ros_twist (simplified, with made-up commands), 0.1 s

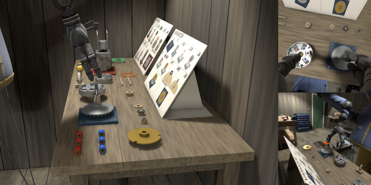R 550 21 160, 31 11 -95, 35 -94 1, 127, tips 0 -75 177, 15 74 178, -15 74 178. Base. Camera 827 -1050 456, -9 94 -34, 100 9 0

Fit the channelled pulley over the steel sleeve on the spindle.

twist: {linear: {x: -0.069, y: 0.185, z: -0.012}, angular: {x: 0.05, y: -0.19, z: 0.05}}
gripper: {position: 0.126}
thumb: {thumb_x: 0.000, thumb_y: -0.012, thumb_z: -0.010}
index: {index_x: 0.000, index_y: 0.043, index_z: -0.011}
middle: {middle_x: 0.000, middle_y: 0.033, middle_z: -0.011}
cmd_vel: {linear: {x: 0.000, y: 0.000}, angular: {z: 0.00}}
